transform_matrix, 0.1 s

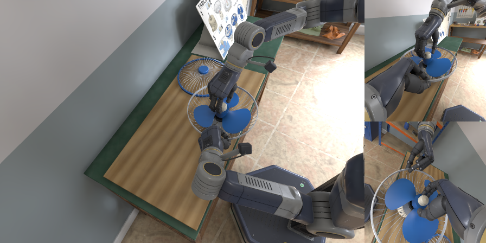R 411 -21 165, 0 -2 -100, 30 95 -1, 40, tips 16 19 125, 24 74 125, 6 74 125, -10 41 65, -21 39 59. L 352 91 148, -27 -54 -80, -76 63 -17, 0, tips 15 -37 125, 17 -50 125, 6 -45 64, -10 -43 57, -22 -42 52. Base. Camera 270 417 757, 34 -44 -83, -87 -48 -10
right matrix: -0.955 0.296 0.002 0.411 0.296 0.955 -0.016 -0.021 -0.006 -0.015 -1.000 0.165; gripper: 0.040; thumb: 0.016 0.019 0.125; index: 0.024 0.074 0.125; middle: 0.006 0.074 0.125; ring: -0.010 0.041 0.065; little: -0.021 0.039 0.059
left matrix: -0.590 -0.762 -0.268 0.352 -0.562 0.626 -0.540 0.091 0.579 -0.168 -0.798 0.148; gripper: 0.000; thumb: 0.015 -0.037 0.125; index: 0.017 -0.050 0.125; middle: 0.006 -0.045 0.064; ring: -0.010 -0.043 0.057; little: -0.022 -0.042 0.052
base: 0.000 0.000 0.000

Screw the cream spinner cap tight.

right matrix: -0.992 -0.126 0.001 0.412 -0.126 0.992 -0.001 -0.020 0.000 -0.001 -1.000 0.166; thumb: 0.016 0.018 0.125; index: 0.024 0.073 0.125; ring: -0.010 0.040 0.066; little: -0.021 0.039 0.060
left matrix: -0.590 -0.762 -0.266 0.351 -0.562 0.624 -0.542 0.091 0.580 -0.170 -0.797 0.148; thumb: 0.018 -0.045 0.122; index: 0.018 -0.044 0.123; middle: 0.006 -0.044 0.065; ring: -0.010 -0.043 0.056
